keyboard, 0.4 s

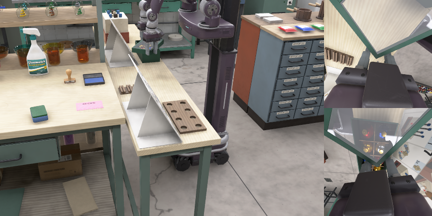R -93 710 2195, 2 100 1, -85 2 -52, 43. L -48 706 1940, -1 100 -2, 86 2 51, 43. Base. Camera 841, 1 49 87, 100 -2 0

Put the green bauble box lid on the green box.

R> a27 f3 w46 q13 x2 L> d25 f2 w64 q13 x2
